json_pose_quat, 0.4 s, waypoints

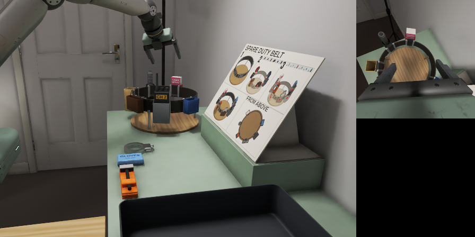R 682 328 282, 40 42 -81, 88 -41 23, 104. Camera 448 -888 434, 22 92 -32, 97 -23 2
{"arm": {"position": [0.682, 0.328, 0.282], "rotation": [0.060, -0.785, -0.539, -0.298], "gripper": 0.104}}

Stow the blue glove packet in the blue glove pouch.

{"arm": {"position": [0.610, 0.196, 0.274], "rotation": [-0.075, -0.769, -0.621, -0.135], "gripper": 0.103}}
